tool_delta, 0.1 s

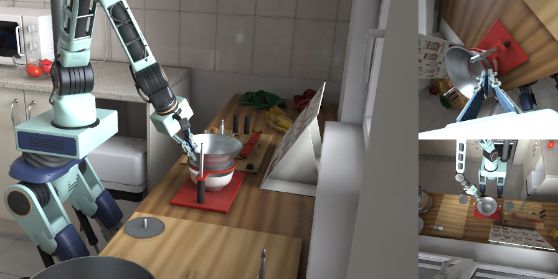R -31 518 1296, 37 85 37, -60 53 -61, 3. Base. Camera 663, 1 34 94, 100 -3 0

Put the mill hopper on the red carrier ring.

R500500500501500500497 B500500500
